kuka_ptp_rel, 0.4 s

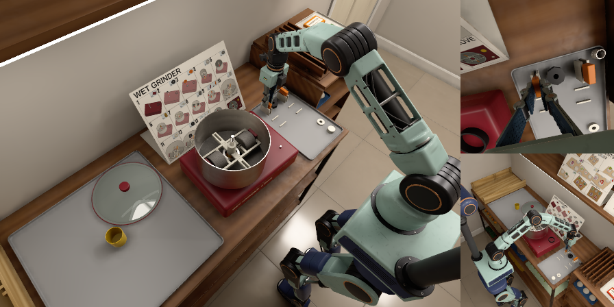R joints 2 58 -22 74 24 53 -29, 618 -153 66, 0 0 -100, 0 -100 0, 13. Torso joints 398. Base. Camera 158 552 926, 37 -40 -84, -69 -72 4

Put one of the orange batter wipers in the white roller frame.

PTP_REL {A1 -0.10, A2 -0.88, A3 -0.15, A4 0.23, A5 -0.26, A6 0.60, A7 0.10}
GRIP(0.4)
